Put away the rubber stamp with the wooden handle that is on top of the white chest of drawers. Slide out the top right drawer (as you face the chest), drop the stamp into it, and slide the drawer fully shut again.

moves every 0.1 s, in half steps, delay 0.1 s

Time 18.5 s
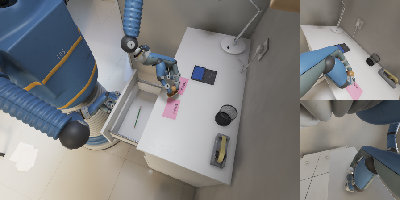C561 R439745380587549498531447579013t530547676i532599679m511572602r481569590e417648299 L515683373530566431424472441013t526454698i529403700m511428601r482431591e479554471

L412504517
L435506512503502507500
L460504507
R487494506
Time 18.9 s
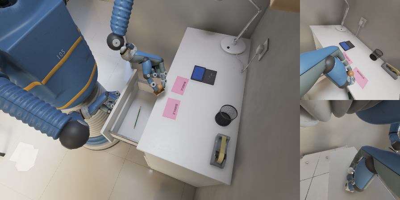C561 R439745380587549498531447579013t530547676i532599679m511572602r481569590e417648299 L501684376528568432425471441013t527454698i529403700m511428601r482431591e478553468

L492498502
hold
L497498501500502500500
hold
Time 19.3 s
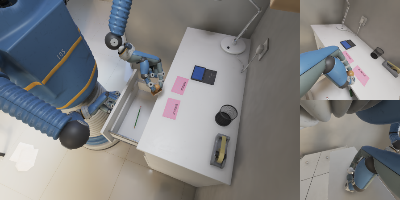C561 R439745380587549498531447579013t530547676i532599679m511572602r481569590e417648299 L499684376526569432425471441012t527454698i529403700m511428601r482431591e478552469

hold
L497496501
L491498503
L480500506502500501500
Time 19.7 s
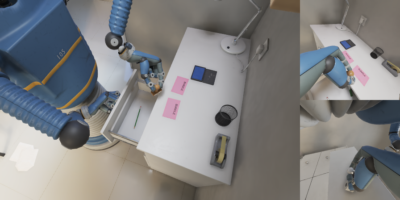C561 R439745380587549498532447579013t530547676i532599679m511572602r481569590e417648299 L499684376526569432424471441012t527454698i529403700m511428601r482431591e478552469

L461510508503500502500
L441524509503500502500
L435552508502502504500
L440580504502502504500
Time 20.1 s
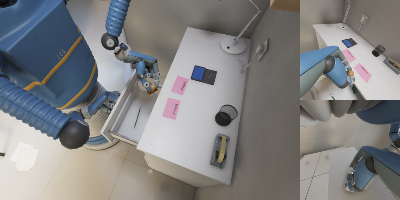C561 R439745380587549498531447579013t530547676i532599679m511572602r481569590e417648299 L490689378525570433425470441012t527454698i529403700m511428601r482431591e478555464

L457604496502502504500
L474616488502502504500
L488620482502502504500
L502618479502500504500
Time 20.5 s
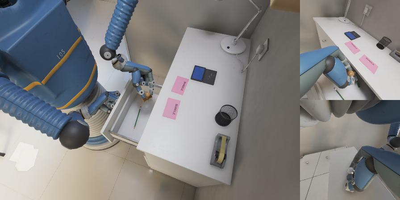C561 R439745380587549498532447579013t530547676i532599679m511572602r481569590e417648299 L485710376522572434425470442012t527454698i529403700m511428601r482431591e483573453

L510614478504500505500e514602468
L518610476e508594469
L520596477e505582477
L518578480503502502500
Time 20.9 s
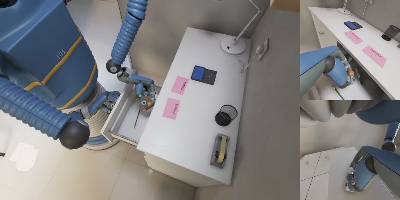C561 R439745380587549498532447579013t530547676i532599679m511572602r481569590e417648299 L487729372521573435425469441012t527454698i529403700m511428601r482431591e485587447

L516558487
L515542488503500502500
L511534490
L511528490502500501500
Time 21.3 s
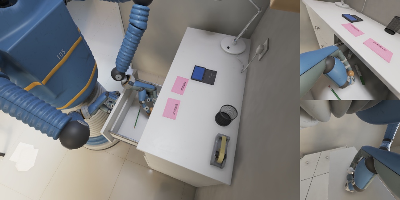C561 R439745380587549498532447579013t530547676i532599679m511572602r481569590e417648299 L490741369519574436425469441012t527454698i529403700m511428601r482431591e484599443

L506522494502500501500t501495499i501504499
L504510498t500499500i500501500
Lt500502500i500499500
Lt500503500i499498500
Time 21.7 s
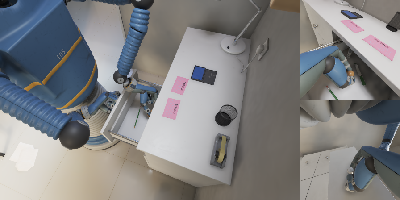C561 R439745380587549498532447579013t530547676i532599679m511572602r481569590e417648299 L491744368519574436425469441014t527455698i529401700m511428601r482431591e484601442

L499496502t500504500i499496500
Lt500507500i498489500m500500503r500502504
Lt500507500i499487500m500505507r500502508
Lt500504500i499491500m499500509r500502508
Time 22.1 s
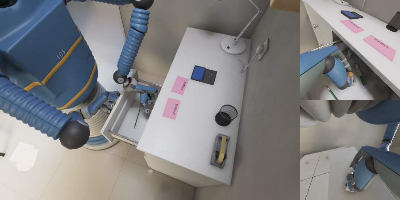C561 R439745380587549498532447579013t530547676i532599679m511572602r481569590e417648299 L491744368519575436425469441026t526462698i528391700m511429604r482433594e484601442

Lm500503509r500501509
Lm500500505r500502508
Lm500500504
Lm500500504r500501503
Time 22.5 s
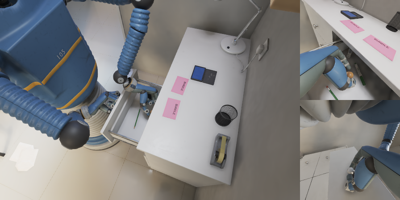C561 R439745380587549498532447579013t530547676i532599679m511572602r481569590e417648299 L491744368519575436425469441028t526463698i527388700m511431613r482436605e484601442

Lm500500504
Lm500500504r500500501
Lm499499503
Lm499499503
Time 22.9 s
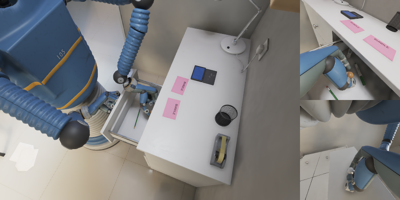C561 R439745380587549498532447579013t530547676i532599679m511572602r481569590e417648299 L491744368519575436425469441028t526463698i527388700m511431618r482436606e484601442

hold
hold
L499498502m500499501
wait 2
L493486503
L487474508
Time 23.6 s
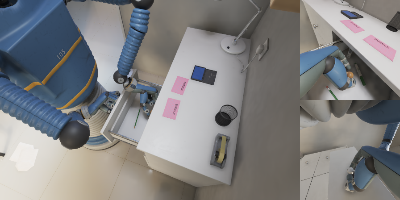C561 R439745380587549498532447579013t530547676i532599679m511572602r481569590e417648299 L491744368519575436425469441028t526463698i527387700m511430620r482436606e484601443

L481456514499498497500
L477444521499498494500
L473426530497496493500
L474412540497496491500
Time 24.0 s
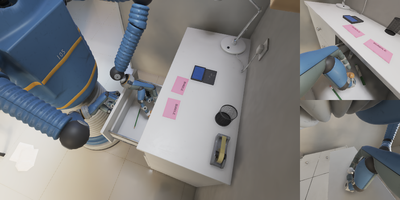C561 R439745380587549498531447579013t530547676i532599679m511572602r481569590e417648299 L487735371522574436425470440028t526463698i527387700m511430620r482436606e484595444

L480402552495494489500
L492400559496494488500
L506400564495492485500
L518404564495492485500t500504500i499496500
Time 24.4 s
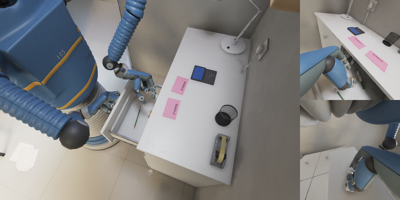C561 R439745380587549498531447579013t530547676i532599679m511572602r481569590e417648299 L486717382529571436426474438028t526463698i527387700m511430620r482436606e484583450

R496494502 L530406563494492484500t500512500i499488500
R506494499500498500500 L541408561494492484500t500512500i499488500
R523494491498500499500 L553410558495492482500
R543494482498502496500 L560414554497490483500
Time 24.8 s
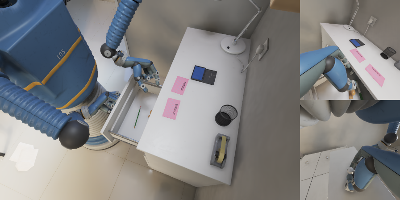C561 R439745380587549498532447579012t531547675i533599678m511572602r481569590e417648299 L493700393539565435426479436046t526474698i526375700m511430620r482436606e484571461

R568496473497502493500 L569416548495490485500
R588496464497502493500 L574420541497492486500
R597496461497502493500 L571428534496492488500
R601494459498502492500 L563438527498494489500
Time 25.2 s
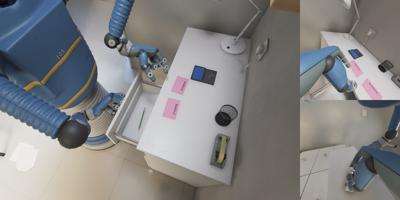C561 R451745375588547495532448579012t531547675i533598678m511572602r481569590e418643298 L506685401547560435428484433047t527475698i526375700m511430620r482436606e481559474

R601494459497502491500 L546454518498494492500
R601494459497504491500e505474492 L530468513
R600494460497504491500e504478493 L514482504
R601494459495504489500e505482496 L503490502499498497500
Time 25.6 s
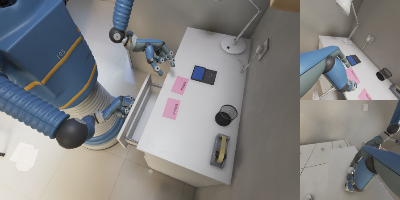C561 R468745369590543492532447578012t531547675i533598677m511572602r481569590e419639297 L514679404550558436429485431047t527475698i526375700m511430620r482436606e479554480

R600494460495504489500e506484502
R598494459495504489500e504488501
R591494464 L498498499
R581494467496502492500
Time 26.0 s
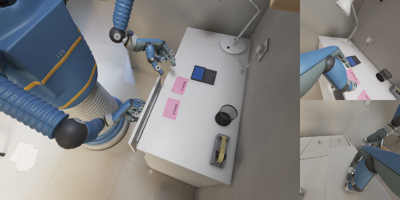C561 R484745362592539489532447578012t532547675i533598677m511572602r481569590e420637296 L514679404551558436429486431047t527475698i526375700m511430620r482436606e479554479

R568494473
R556494477
R546494480498500496500
R543494482
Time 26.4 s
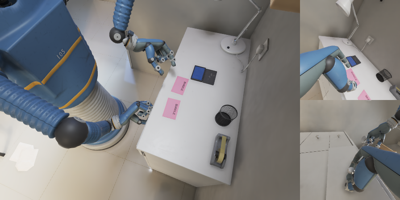C561 R493745359592538488532447579012t532547675i533598677m511572602r481569590e421636297 L514679404551558436429486431047t527475698i526375700m511430620r482436606e479555479

R539494485
R530494486
R520494492
hold
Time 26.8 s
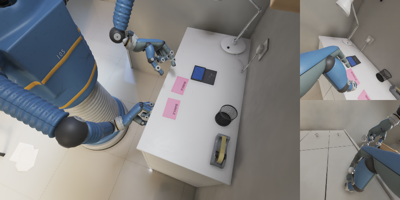C561 R497745357592538488532447578012t532547674i533598677m511572602r481569590e421635297 L514679404551558436429486431047t527475698i526375700m511430620r482436606e479555479

hold
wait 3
L498496499
L499496497
hold
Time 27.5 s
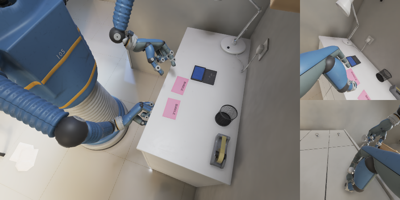C561 R497745357592537487532447578012t532547674i533598677m511572602r481569590e421635297 L514679404551558436429486431047t527475698i526375700m511430620r482436606e479555479

hold
hold
R513494494t500514496i502487495
R508494496t500505499i501495499
R504494498t500499500i500501500
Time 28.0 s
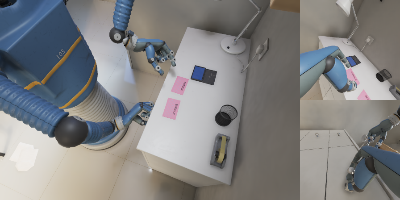C561 R497745357592537487532447579012t532546674i533597676m511572602r481569590e421635297 L514679404551558436429486431047t527475698i526375700m511430620r482436606e479555479

R501496498t500498500i500502500
R498496499t500497500i500504500
Rt499496501i499504500
R496496499t498490507i497515505m500498508r500497507
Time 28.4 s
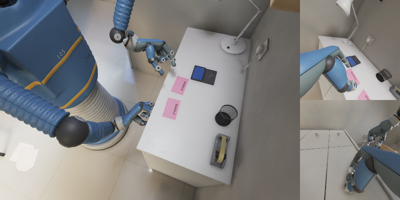C561 R497744357592536487532447579017t533543674i533601676m511572602r481569590e421635298 L514679404551558436429486431047t527475698i526375700m511430620r482436606e479555479

R494496501t496488510i496517506m500499509r500498508
R486492500t497488509i496517506m500500509r500498508
R478488497t496488506i497511504m500500510r500499509 L498498499
R461482498t495489509i496510515m500499508r500498508
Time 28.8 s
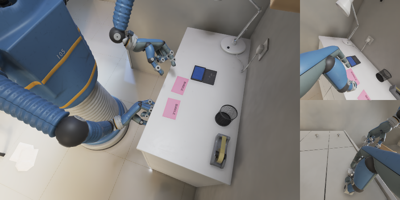C561 R494743358592536487532447579037t530532683i528620683m511571613r481566600e421635297 L514679404551558436429486431047t527475698i526375700m511430620r482436606e479555479

R442478505t497485513i498506516m500499506
R423472512t500496511i499502512m500500503e492496483
R414468515t503501506r500500501e490500482
R410468517t502506502
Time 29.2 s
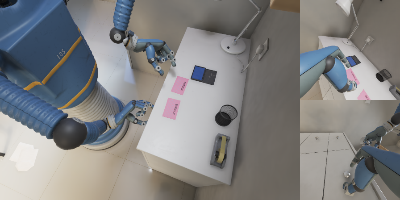C561 R482739360592536487532448579049t528523697i526626700m511570619r481564606e420633294 L514679404551558436429486431047t527475698i526375700m511430620r482436606e479555479

R415470516t502501501
R432476513t498499501
R451484509t497499500
R472492503
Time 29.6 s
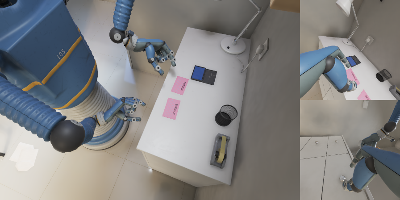C561 R469735362592536487531448579048t528524698i526626700m511570620r481565606e419633293 L514679404551558436429486431047t527475698i526375700m511430620r482436606e479555479

R487496501
hold
hold
hold
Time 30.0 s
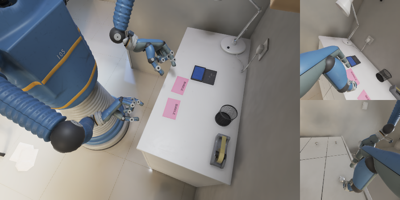C561 R467734362592536487531447579047t527525698i526626700m511570620r481565606e419634293 L514679404551558436429486431047t527475698i526375700m511430620r482436606e479555479

hold
hold
hold
hold
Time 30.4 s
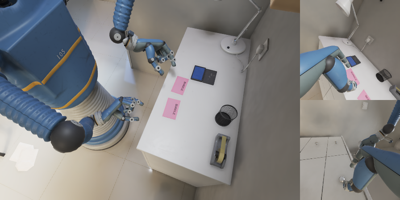C561 R467734362592536487531447579047t527525698i526626700m511570620r481565606e419634293 L514679404551558436429486431047t527475698i526375700m511430620r482436606e479555479

hold
hold
hold
hold
